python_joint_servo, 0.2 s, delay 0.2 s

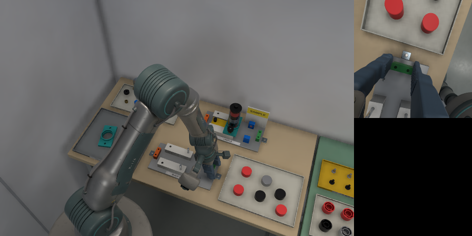R joints 14 37 125 -40 17 -77, 457 -159 41, 3 -21 -98, -98 -19 1, 47. Torso joints 249. Base. Camera -148 -421 1261, 50 35 -79, 55 -84 -2
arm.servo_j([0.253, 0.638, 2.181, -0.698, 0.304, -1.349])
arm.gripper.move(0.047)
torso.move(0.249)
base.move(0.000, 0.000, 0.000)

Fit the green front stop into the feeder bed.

arm.servo_j([0.255, 0.662, 2.178, -0.739, 0.287, -1.308])
arm.gripper.move(0.038)
